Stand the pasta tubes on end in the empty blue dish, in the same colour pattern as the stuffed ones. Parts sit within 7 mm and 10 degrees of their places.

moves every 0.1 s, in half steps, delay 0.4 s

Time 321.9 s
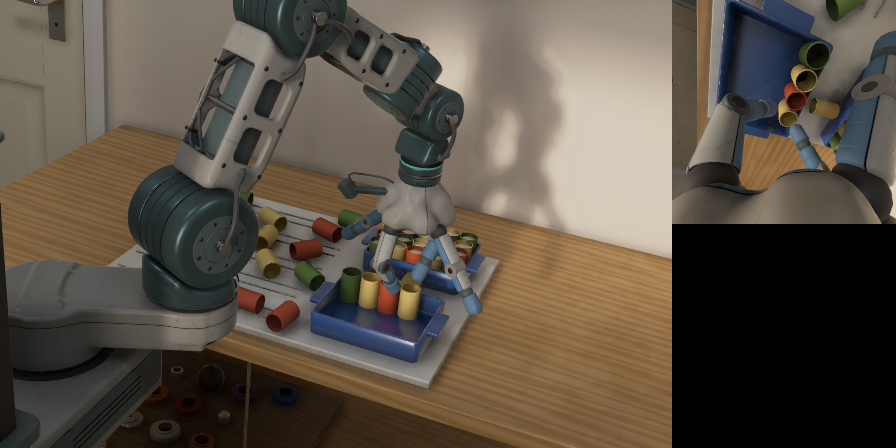C526 R540664558501600505576495565035t500472658i624500639m500527658r377500639e492560515

R503498522504536504500
R505502522504534504500
R505502522506534504500
R505502520506536502500
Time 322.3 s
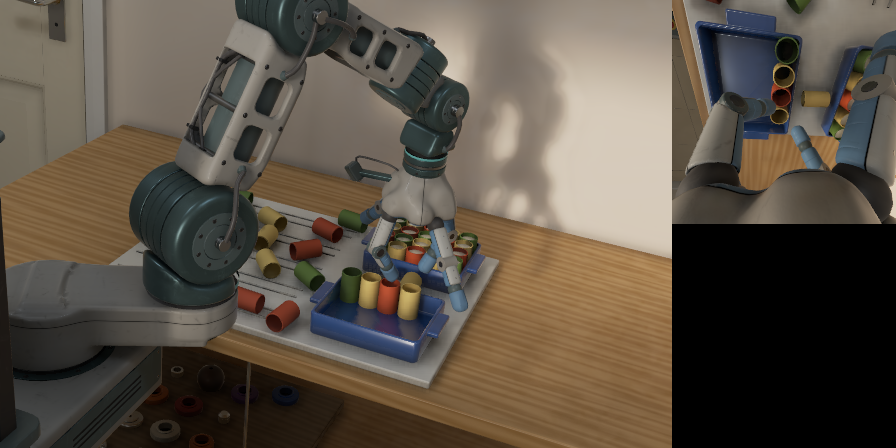C526 R541662562500600508590497543037t500472658i624500639m500528658r376500638e493560518

R503504522506536502500
R503506522506536502500
R503506522506536502500
R503508520506536502500
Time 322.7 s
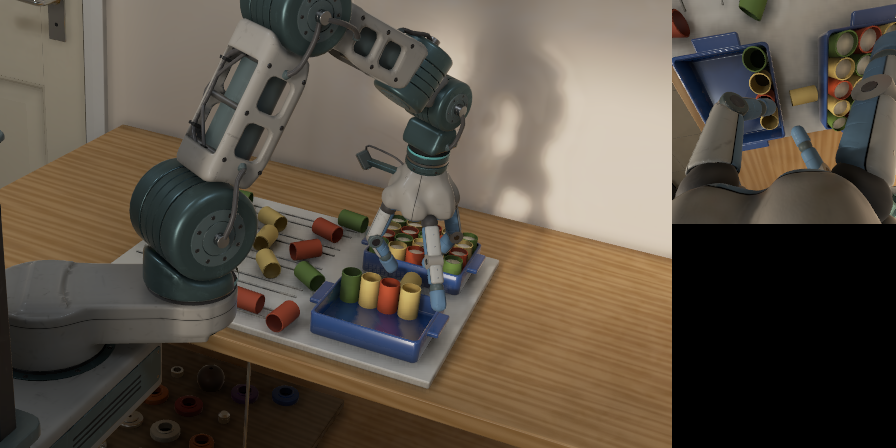C526 R542663567500599511599498517037t500472658i624500639m500528658r376500638e494561520

R503510522506534500500
R505510520504532500500
R503510516504530500500
R503510514504520500500
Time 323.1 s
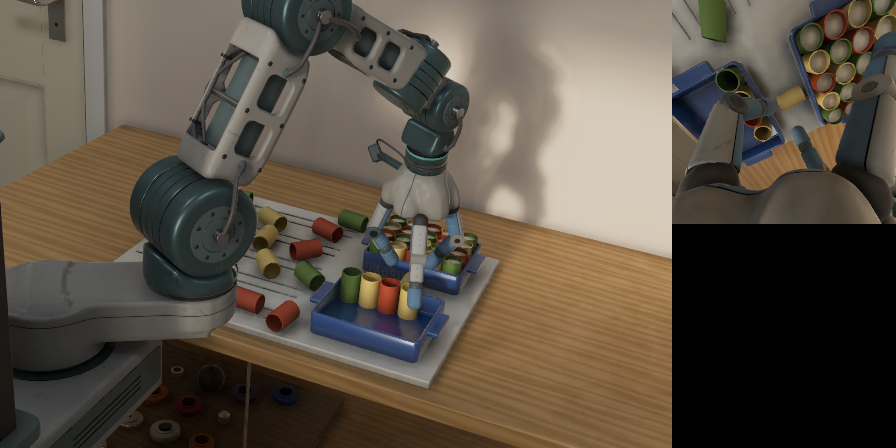C526 R543664572502599516599500489037t500472658i624500639m500528658r376500638e494561523

R500510508502512500500
R502506504
hold
hold
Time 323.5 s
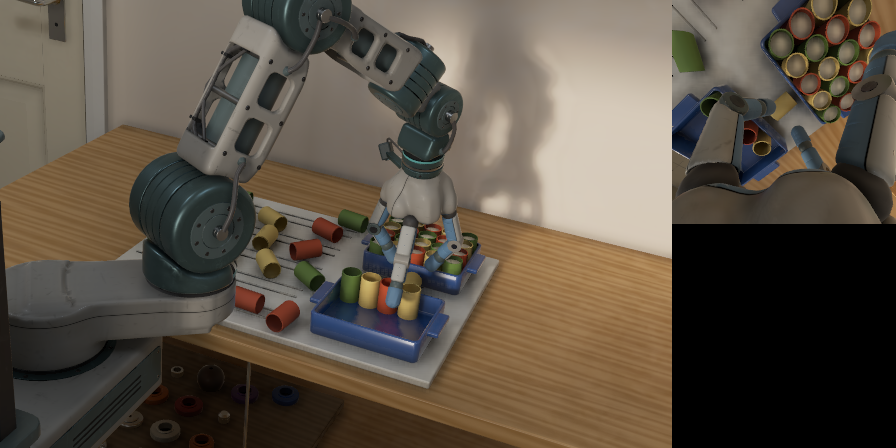C526 R543666576505598518595500469037t500472658i624500639m500528658r376500638e494562525

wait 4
R498512500
R498524500502500498500
R498528502
R500526500
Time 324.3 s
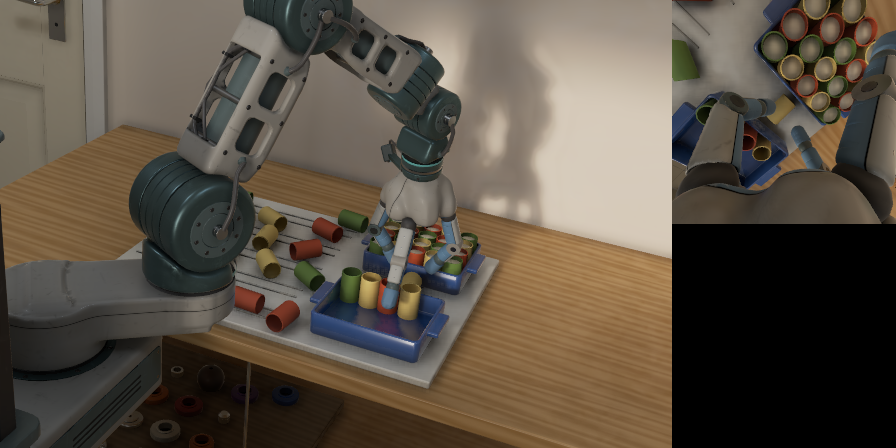C526 R544667576506598518594500467037t500472658i624500639m500528658r376500638e494562526

R500524500
R500524500
R500518500
R500512500
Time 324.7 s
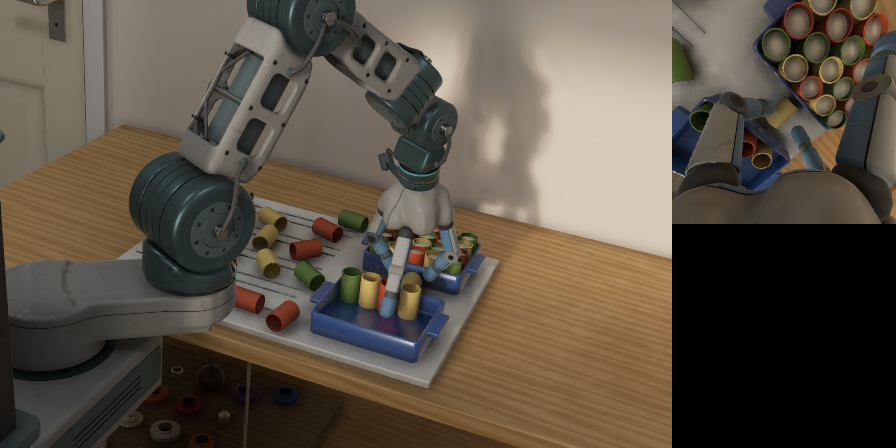C526 R543672576507598518594500467037t500472658i624500639m500528658r376500638e496564528

R500506500
Rr499500499
Rr499500499
Rt500505500m500495500r501500500
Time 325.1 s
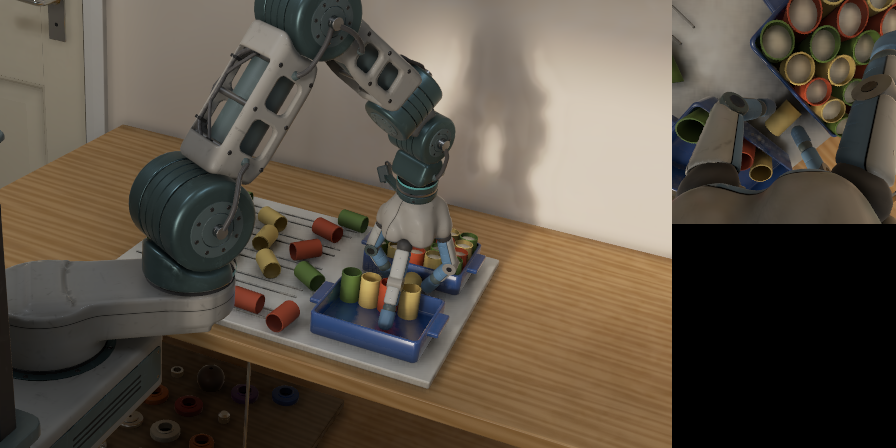C526 R543676576507598518594500467037t500472658i624500639m500528658r376500638e498565529

Rr501500500
Rt500505500m500495500
Rt500505500m500495500
Rt500505500m500495500
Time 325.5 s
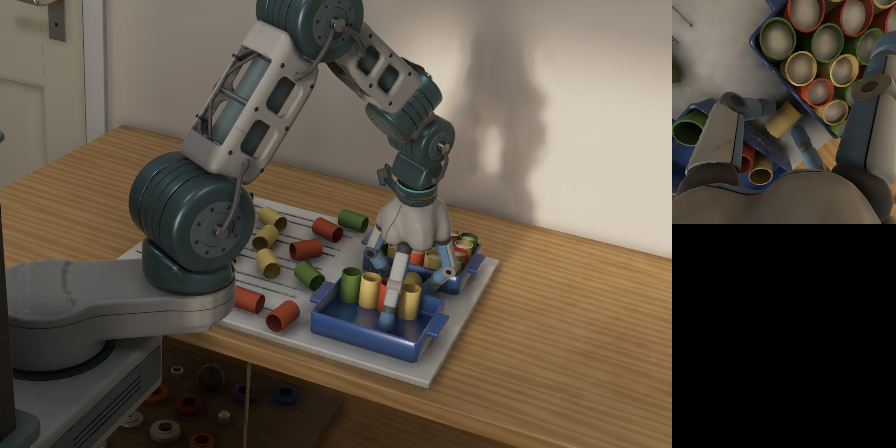C526 R543677576507598518594500467036t500473658i624500639m500528658r375500638e498565529

Rt500501499m500497499
R500500500t500502498i498500502m500494497r501500502
R500490500i496500503r502500503
R498478500t500505498i495500504m500493497r503500503
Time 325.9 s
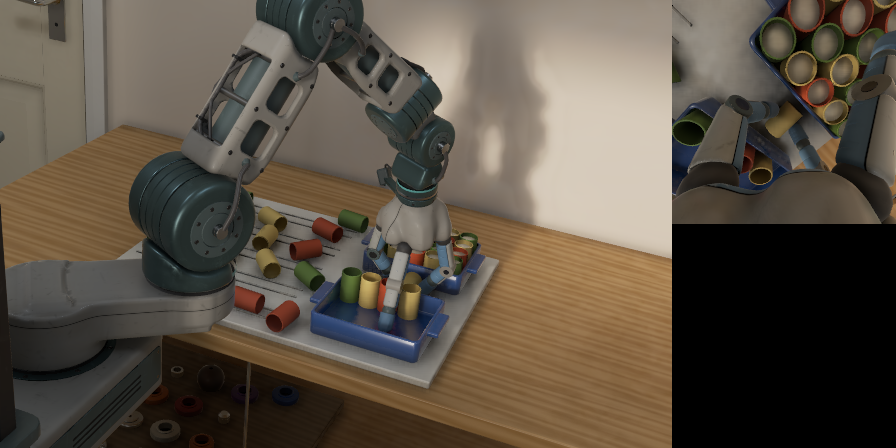C526 R543677576507598518594500467026t500478658i624500639m500523658r377500638e498565529

R496468500500498500500i496500504m500494498r507500506
R492464498500494500500t500505499i493500505
R484460499500486500500i493500505r507500505
R474462497500476502500i496500503
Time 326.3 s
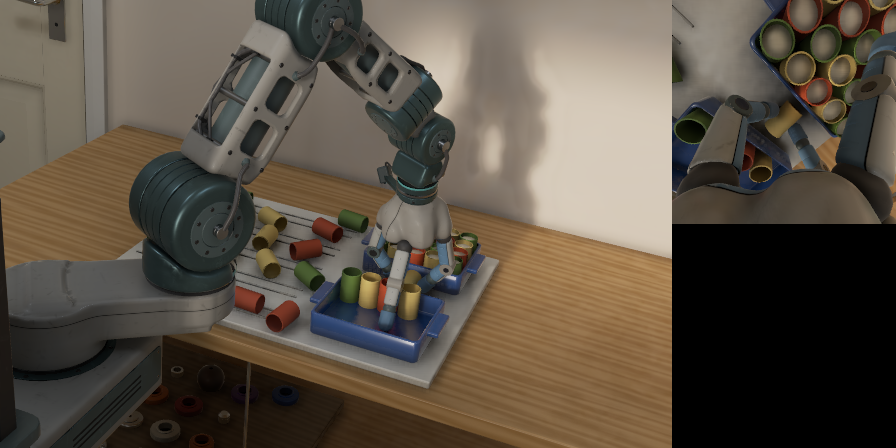C526 R543674576507598519594500467025t500478657i620500641m500522657r378500640e497564528

R464464498500470502500i497500502r504500503e480486473
R456468496500466500500e476486471
R452472495500464500500
R450476497500464500500
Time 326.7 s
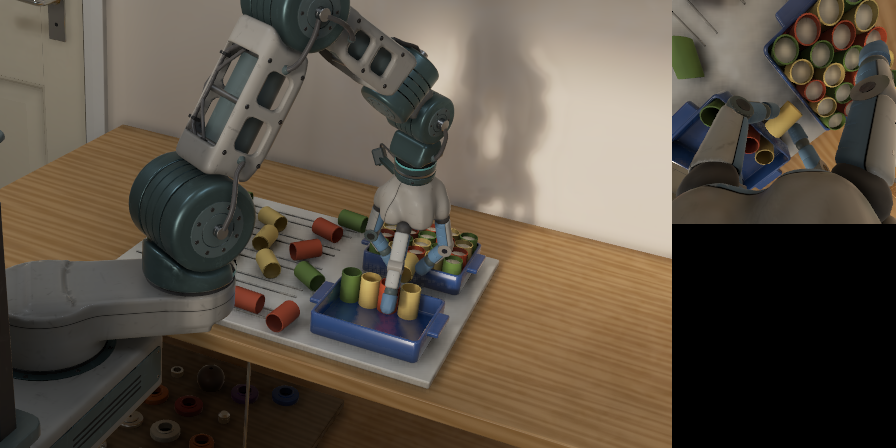C526 R540666576505598519597500477024t500479658i613500647m500522658r386500646e492561525

R448478497498464502500
R448480497500464502500
R448484497500464500500
R448488497500464500500
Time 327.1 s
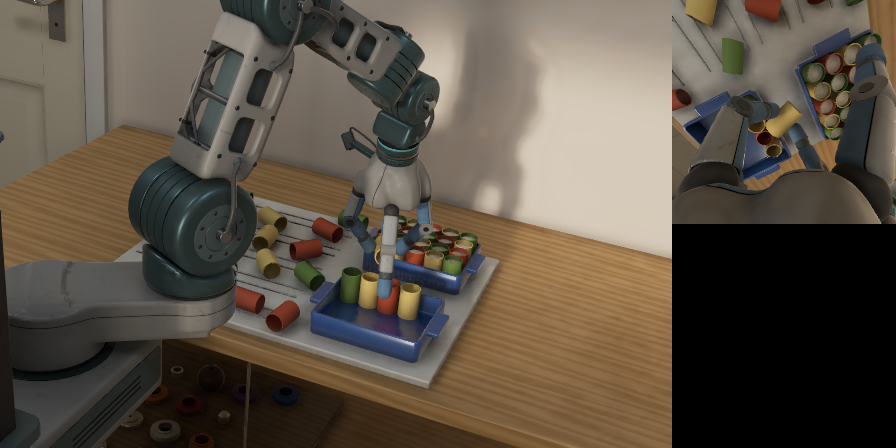C526 R530660575500598520600499503024t500479658i612500648m500522658r387500647e487558519

R444490497498464502500
R446492497498464502500
R446494497500464500500
R444496495500464500500
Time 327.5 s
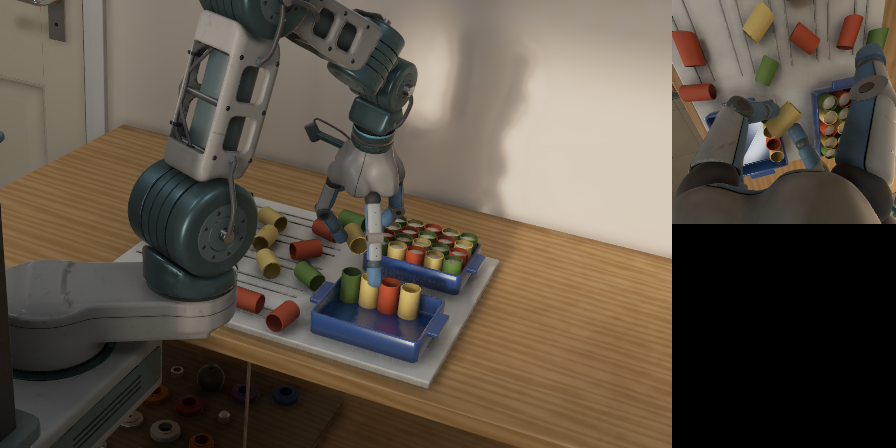C526 R518656575495598519595499530024t500479658i612500648m500522658r387500647e481556515

R444500497500464500500
R446502497500464502500
R446506497500466502500
R444508497500466500500
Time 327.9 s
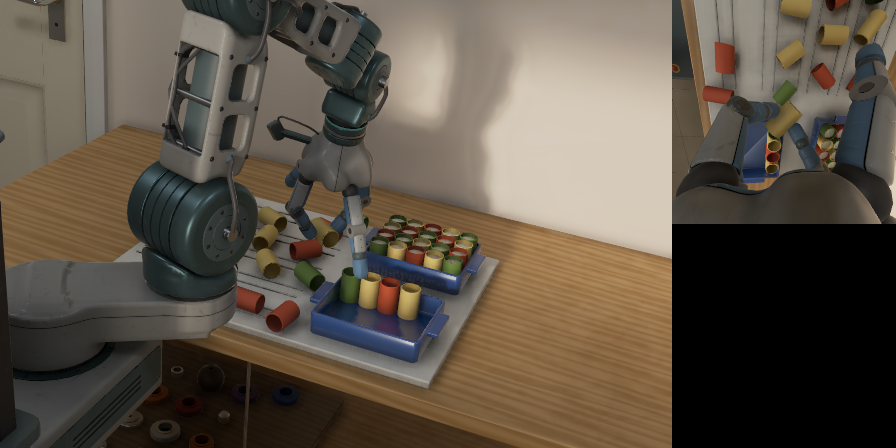C526 R506655574490598517584499554024t500479658i612500648m500522658r387500647e477555512

R444514497498464500500
R446520497498464502500
R446530497500464502500
R448538497500466500500
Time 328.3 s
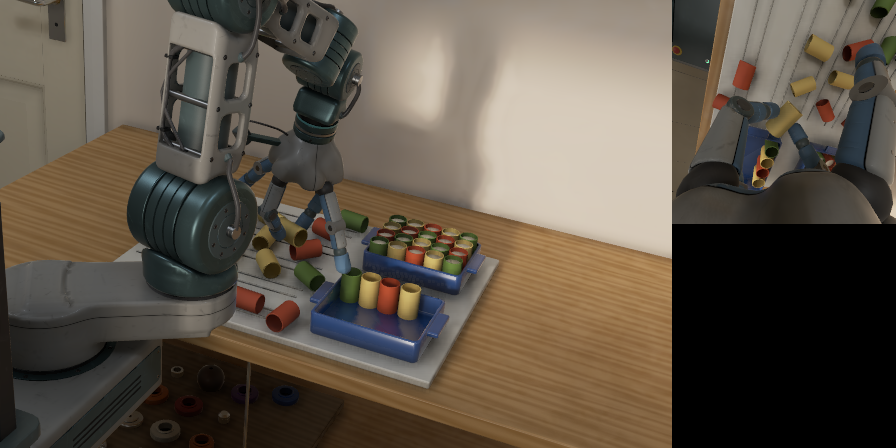C526 R494656573486598513567499575024t500479658i612500648m500522658r387500647e474554511

R456544498500470500500
R466548498500476500500
R476548499500486500500
R484546499e516510529
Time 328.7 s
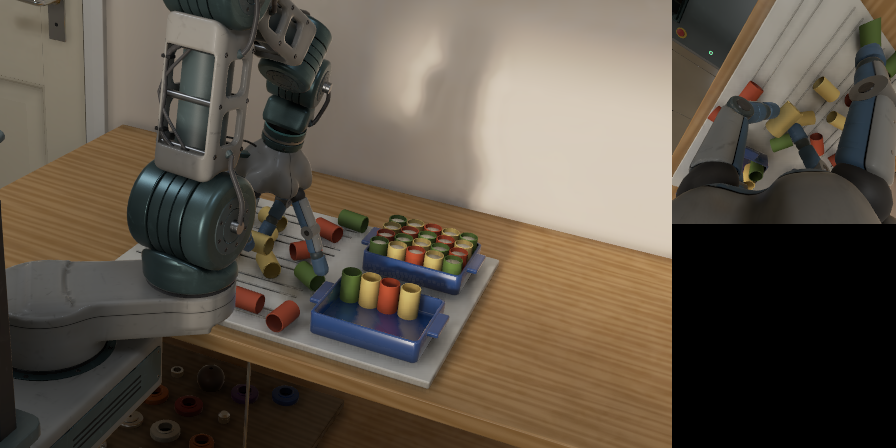C526 R482662572482598509544500590024t500479658i612500648m500522658r387500647e473554514

R492538498e517512521
R498528498t500503499m500495498r501500500
R500514500t500501500m500498500
R500504500t500499500m500501500r499500500
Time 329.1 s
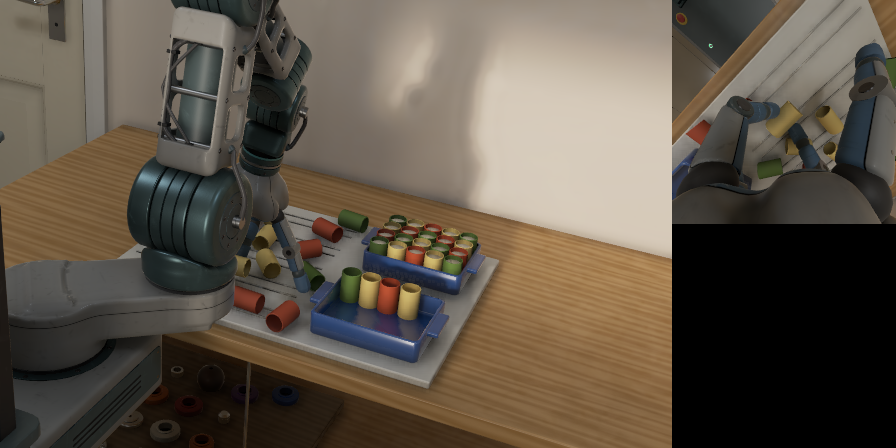C526 R476673572482598506533501594024t500479658i612500648m500522658r387500647e475556521

Rt500497500m500503500r501500501
Rt500495500m500505500
Rt500493499i506500496m500506499r496500497
Rt500495499i509500493m500504499r490500492
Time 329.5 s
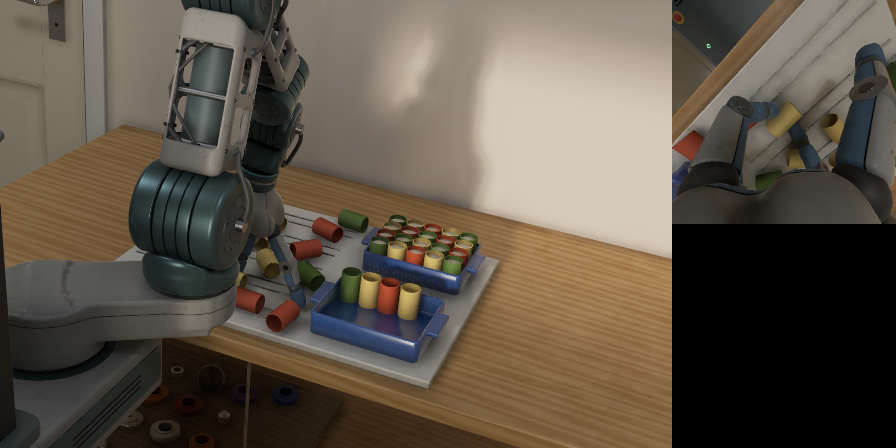C526 R476677572482598506533500594026t500478658i612500648m500523658r388500647e476557524

Rt500498500i510500493r489500491
Ri507500494r491500492
Rr496500496
Ri502500498
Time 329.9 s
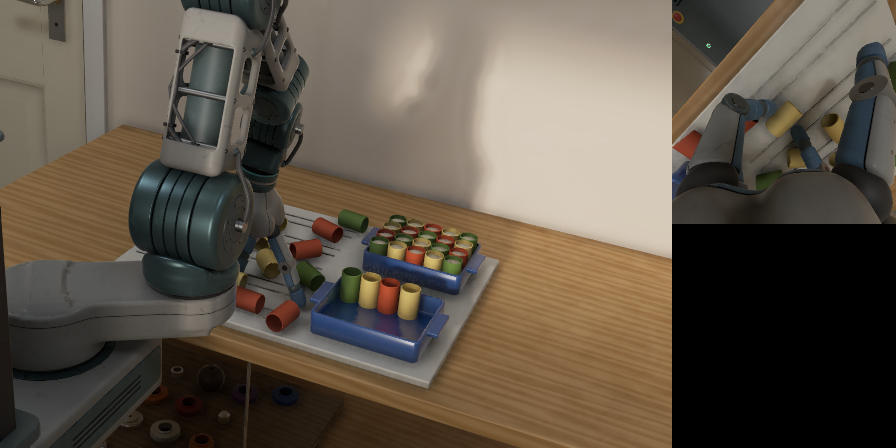C526 R476677572482598506534500594037t500472657i616500645m500528658r385500645e476557524

Ri501500499
Ri501500499
R500498500r499500500
R500490500
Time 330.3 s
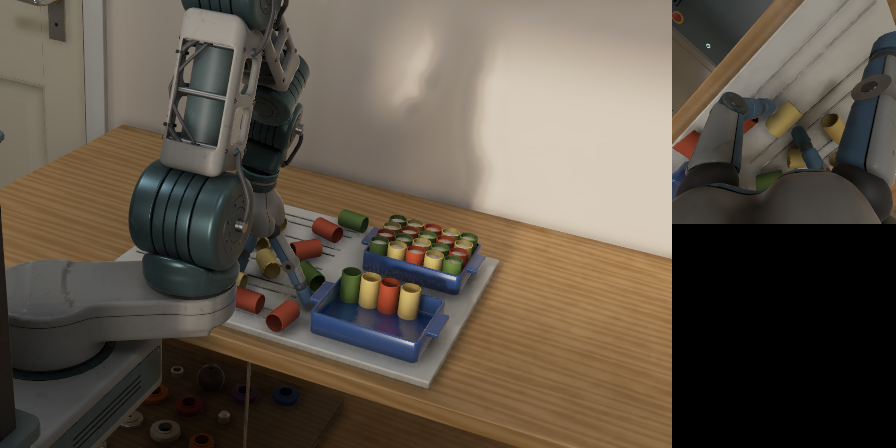C526 R476677572482598506534500594038t500472658i623500639m500529657r377500638e476557524

R500478500
R500470500500496500500
R498470502498492500500t500503500m500497500
R498478502494484500500t500504499i499500501m500496499r501500501
R498486504490476501500t500502500i500500499m500497500r501500500
R496490504488470499500t500503499i499500501m500496499r501500501
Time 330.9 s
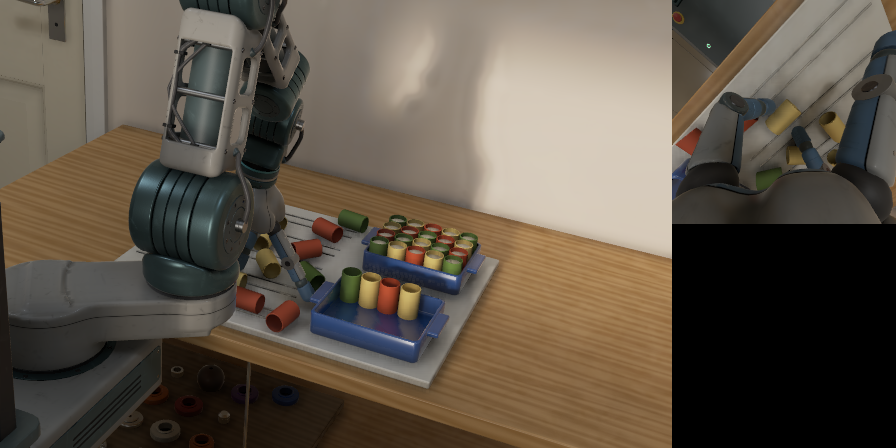C526 R476673572482598506533500594038t500472658i624500638m500529657r376500638e475556520

R496492502486466497500t500499500i501500499m500501500r500500499
R494494502486466497500t500499500m500500501
R494496504486466497500m500501501
R494498504488464495500
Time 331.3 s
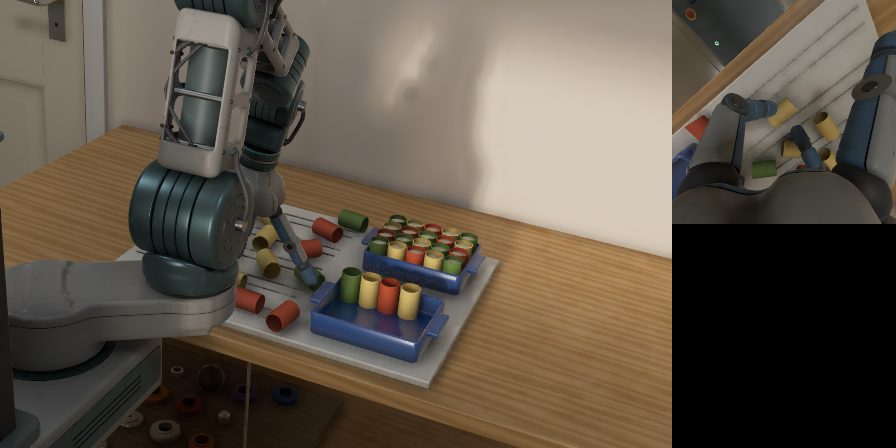C526 R475669572481598499520505598032t500475657i623500639m500526657r377500639e474556522

R494498504488464495500
R494498502488466493500
R494498504488466493500
R492498502487466491500
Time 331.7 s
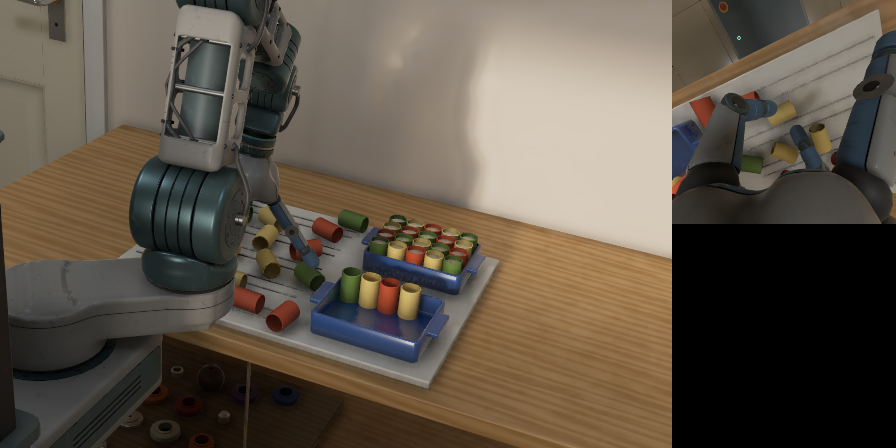C526 R474668572486598485494515599033t500474657i624500638m500526658r376500638e473557529

R492498502489466491500
R494500502489466491500
R494500502489464491500
R492500502491464488500
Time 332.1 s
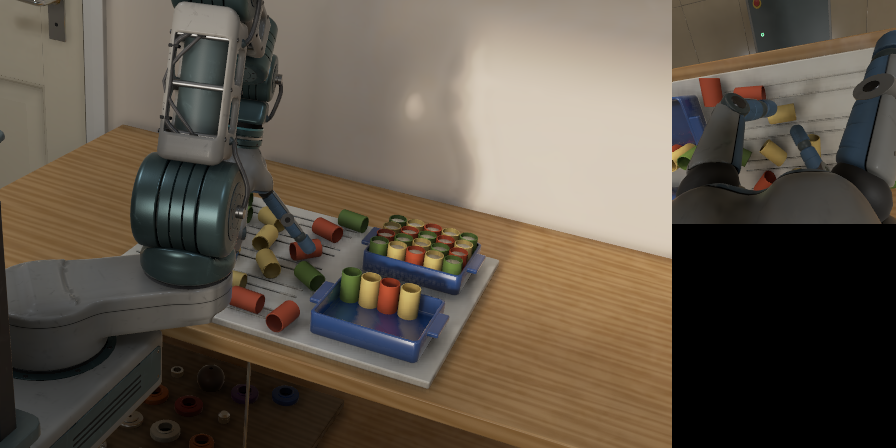C526 R473667572496596473469524592033t500474657i624500638m500526658r376500638e469558536

R492500502491466488500
R494500502493466486500
R494500502493464486500
R492500500493464486500
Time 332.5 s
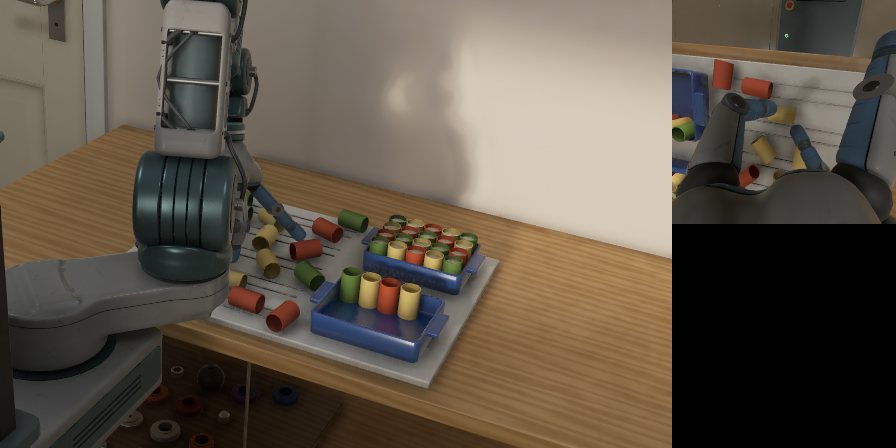C526 R472667573510594467449534579033t500474657i624500638m500526658r376500638e464559540

R492502500493466486500
R492502500495466486500
R494502500497466486500
R494502500497466486500
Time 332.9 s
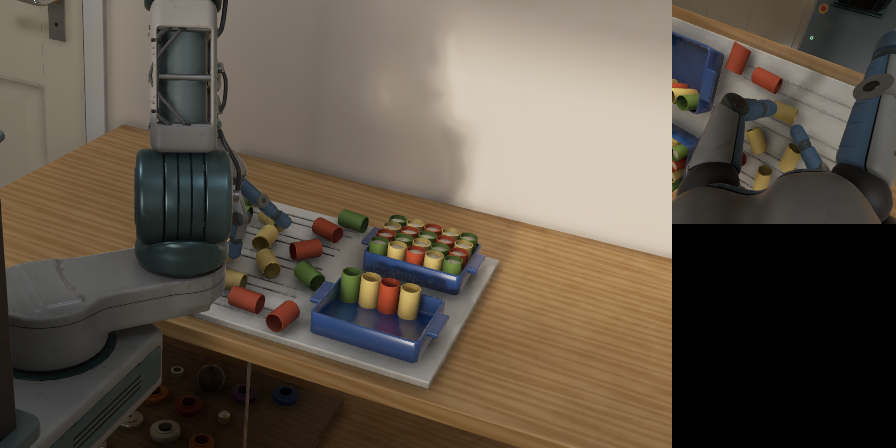C526 R472667573528590467433543561033t500474657i624500638m500526658r376500638e457560543

R494502500497468488500
R494504500499474490500
R498504500500484492500
R498502500500492496500
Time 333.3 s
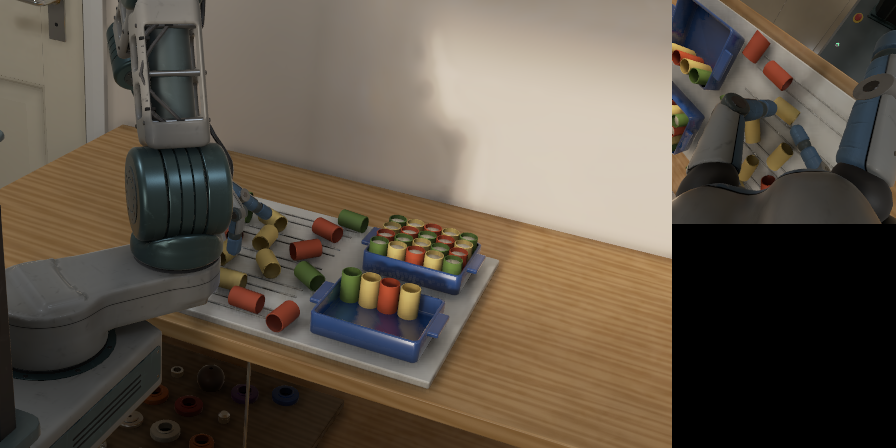C526 R471667574544586473425552541033t500474657i624500638m500526658r376500638e450560545

hold
hold
hold
hold
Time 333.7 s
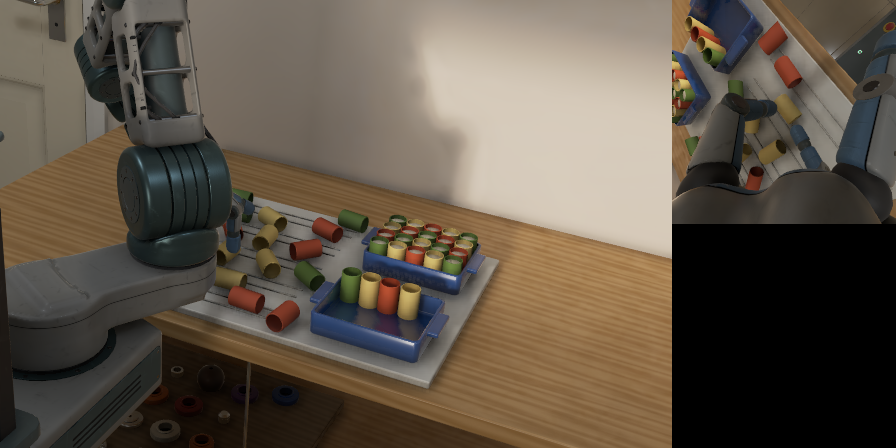C526 R470668574554582481423557528033t500474657i624500638m500526658r376500638e446560545

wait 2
R502514498
R504528498
R506530498
R506524498e500514508
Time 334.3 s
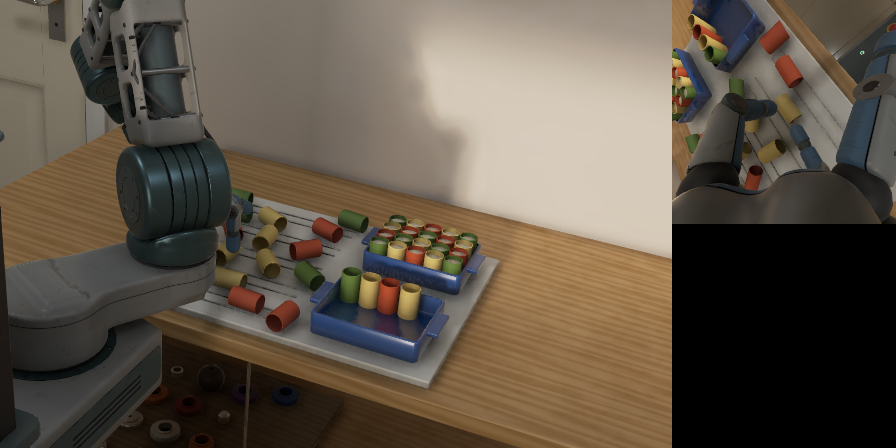C526 R470668574554582481423557528033t500474657i624500638m500526658r376500638e447560545

R508516496
R512508495500498500500
R514504497
R514500495500500500500t500505500m500495500
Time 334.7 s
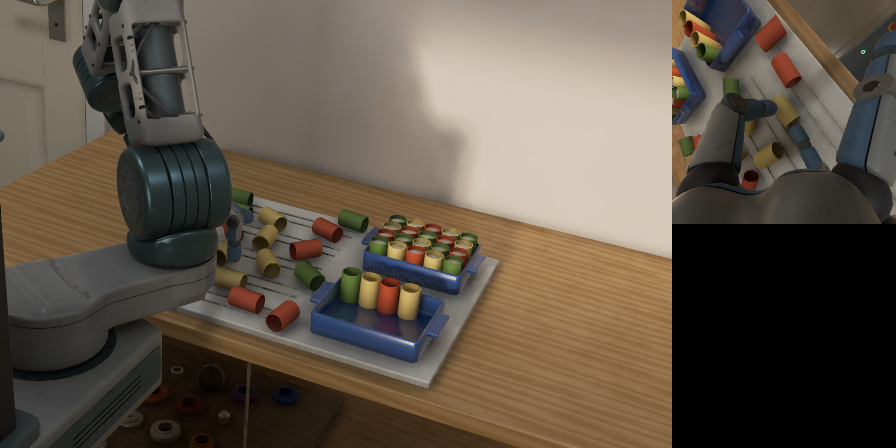C526 R471673573554582481423557527033t500474657i624500638m500526658r376500638e445562548

R510498495
R504496500t500505500m500495500
R500496500t500505500m500494500
R500496500t500505500m500495500
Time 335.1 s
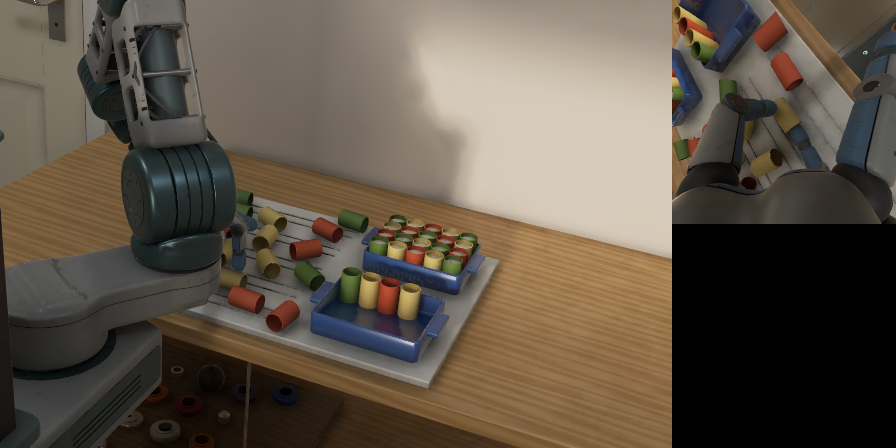C526 R473675573554582481423557527032t500474657i624500638m500526658r376500638e447563548

R500496500t500505500m500494500
R500496500t500505500m500494500
R500496500t500505500m500494500
R500496500t500505500m500494500
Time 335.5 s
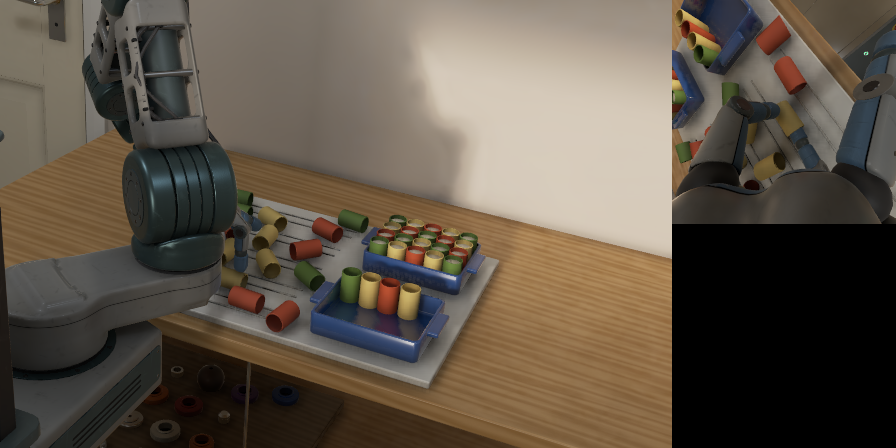C526 R474674572554582481423557527019t500481657i624500638m500519658r376500638e447562547

R500496500t500505500m500494500
R500496500t500501499m500498499
R500494500t500502498i498500502m500496497r501500501
R500490500i497500503r503500503
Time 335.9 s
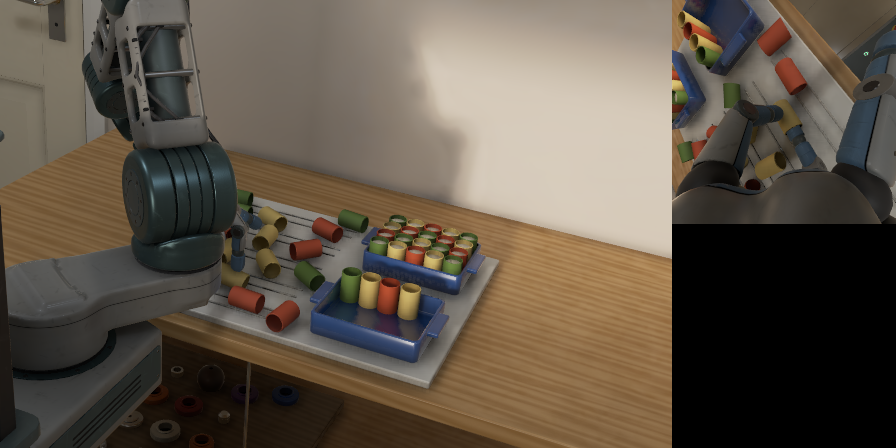C526 R474673572554582481423557527007t500487658i624500638m500513658r376500638e447562546

R500482500t500503499i496500503m500496498
R500474500i497500503r503500503
R506468498500500504500i497500502
R514468495502500508500i496500504m500497499
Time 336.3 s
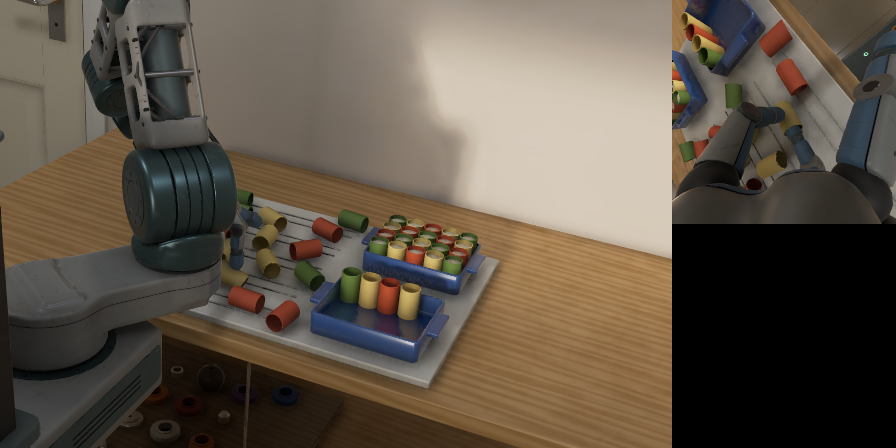C526 R474672572554582481423557527001t500489657i624500638m500509657r376500638e448561545

R534470490507502516500i497500503r501500501
R551472485509502524500i497500502
R567476480510502530500i500500499
R575478478510504534500
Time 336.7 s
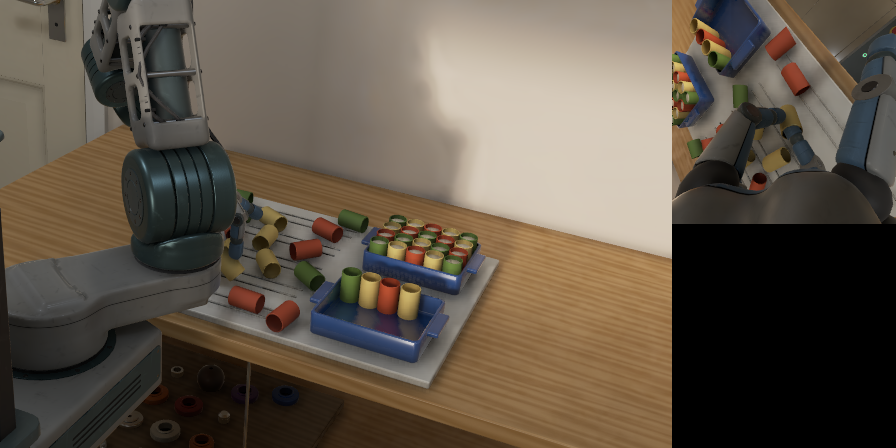C526 R475666572552583482421556527000t500490657i620500642m500509657r379500641e452558539

R579478478512504533500i499500500
R583480477514502533500
R583484477514502533500i500500501
R583486477514504533500
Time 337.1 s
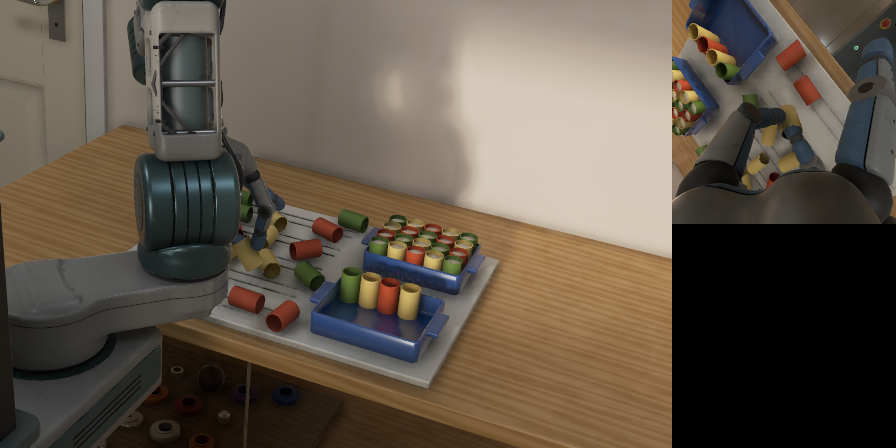C526 R486661569536592486413538531000t500490657i617500644m500508657r380500642e466555522

R581490476514504533500i499500501
R579494476514502531500
R569498480512502527500i501500499
R553502485509502522500i500500499
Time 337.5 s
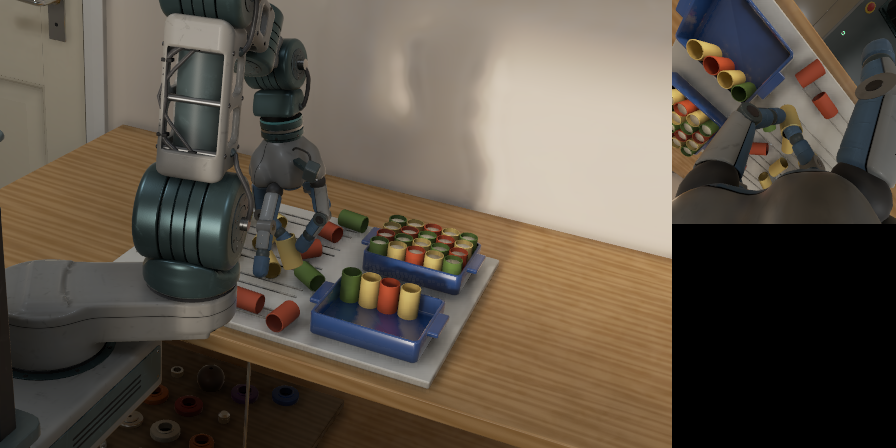C526 R503657564511599495407512536000t500490657i617500644m500508657r380500642e474554510

R536508490507502514500
R522510493504500508500
R510508497
hold
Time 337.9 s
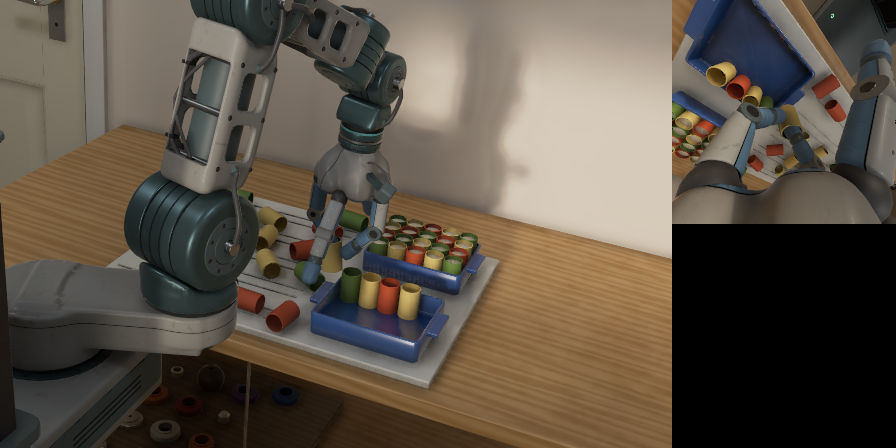C526 R518656560489599504408488538000t500490657i616500645m500508657r380500642e486557509

hold
Ri501500500
hold
hold
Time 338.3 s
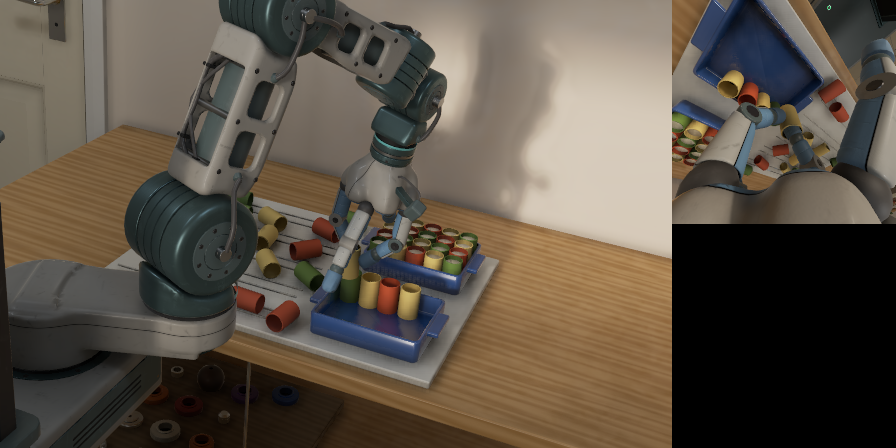C526 R522658559484598506409482537000t500490657i616500644m500508657r380500642e489559509

hold
R498508500502500500500
R498518498
R500526498502502502500
R500530500
R500532502502500502500
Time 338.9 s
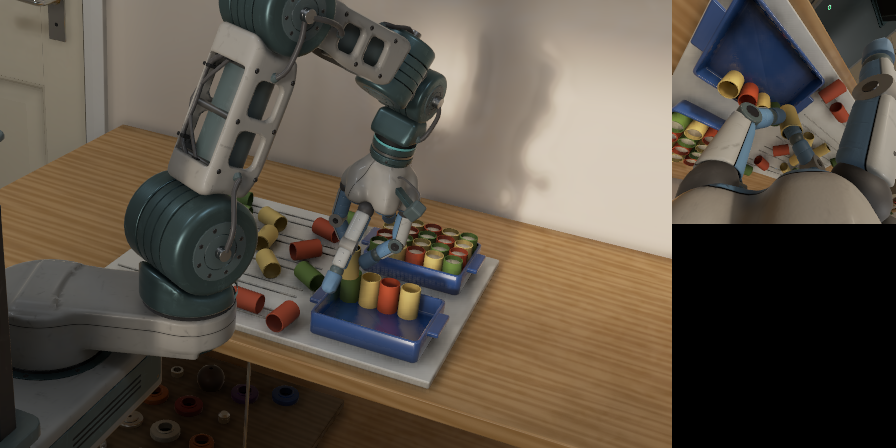C526 R522658559484598507409483537000t500490657i617500644m500508657r380500642e489559509

R500534504502498504500
R500532506502500504500
R496530508502500504500
R494524504502500504500
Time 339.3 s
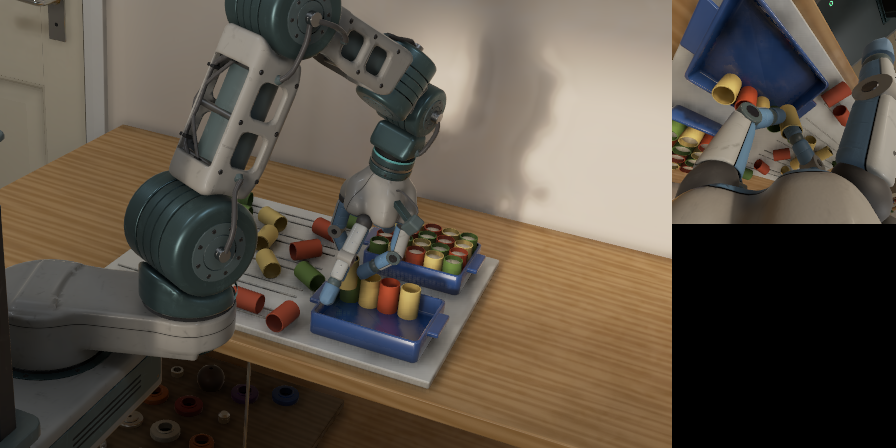C526 R522664558483598508409481538000t500490657i617500644m500508657r380500642e492560511

R498518500502500504500i499500501m500498499
Rt500501500i499500500m500499500
R502502500t500499500i500500499m500501500
R504496500502500504500t500497500i501500499m500503500
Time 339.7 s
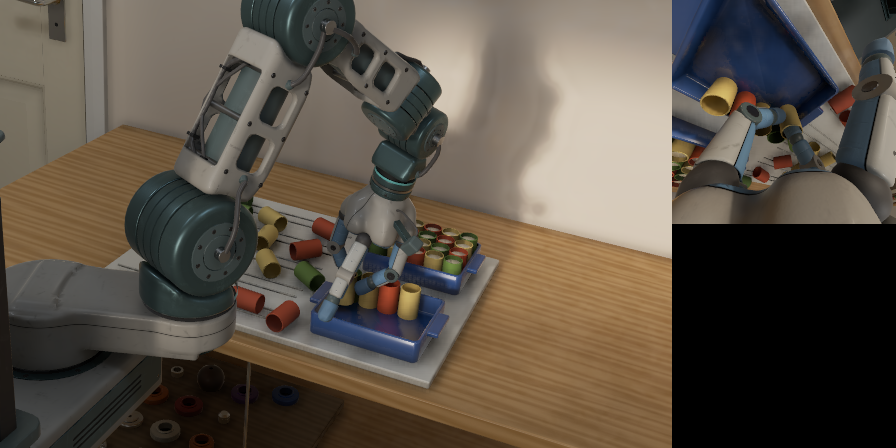C526 R521671560480597510410478537000t500490657i617500644m500508657r380500642e496563514

R504492498502500506500t500496500m500504500
R504494498m500503500
Rt500499500i503500498m500503500r498500498
Ri505500497r497500497
